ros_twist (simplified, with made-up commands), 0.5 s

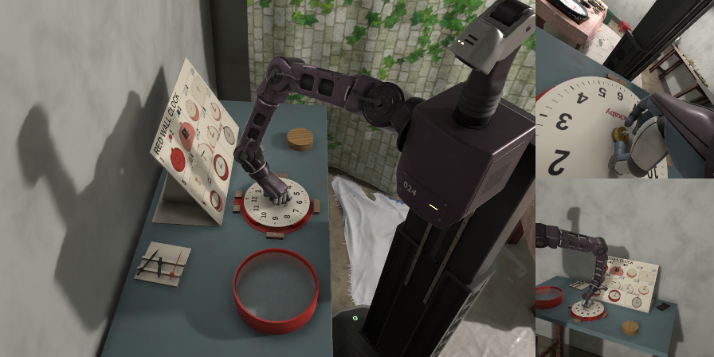R 171 -418 27, 0 0 -100, -44 90 0, 14, tips 14 21 90, 14 58 92, 6 37 62, -8 34 54, -18 33 49. Base. Camera 756 319 1092, -42 -56 -72, -81 59 1

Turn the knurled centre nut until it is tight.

twist: {linear: {x: -0.005, y: -0.001, z: -0.001}, angular: {x: 0.00, y: -0.01, z: 1.87}}
gripper: {position: 0.010}
thumb: {thumb_x: 0.000, thumb_y: 0.010, thumb_z: 0.000}
index: {index_x: 0.000, index_y: -0.010, index_z: 0.000}
middle: {middle_x: 0.000, middle_y: 0.000, middle_z: 0.000}
ring: {ring_x: 0.000, ring_y: 0.000, ring_z: 0.002}
little: {little_x: 0.000, little_y: 0.000, little_z: 0.000}
cmd_vel: {linear: {x: 0.000, y: 0.000}, angular: {z: 0.000}}
